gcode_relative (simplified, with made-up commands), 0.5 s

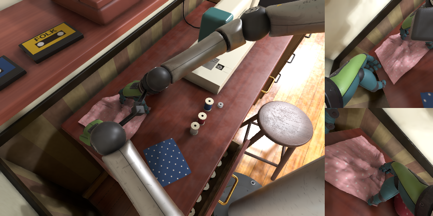R 641 -39 14, 1 0 -100, 100 1 1, 96, tips 15 -11 123, 21 104 124, 4 105 125, -13 106 122, -28 104 103. L 618 148 74, -1 0 -100, -97 26 1, 42, tips 15 -19 124, 21 -75 125, 4 -75 126, -12 -76 122, -27 -78 109. Camera 335 288 648, 27 -48 -83, -89 -46 -2

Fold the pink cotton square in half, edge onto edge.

T1 G91 G1 X-23.4 Y-7.9 Z32.3 A0.3 B0.9 C6.0 S49.6
T1 M100 (thumb) 0.2 20.9 -0.2
T1 M100 (index) -0.1 -18.8 -0.3
T1 M100 (middle) 0.1 -19.7 -0.2
T1 M100 (ring) 0.1 -19.8 0.0
T1 M100 (little) 0.2 -15.3 4.8
T2 G91 G1 X-6.6 Y-8.1 Z-18.9 A0.2 B-0.4 C3.9 S41.4
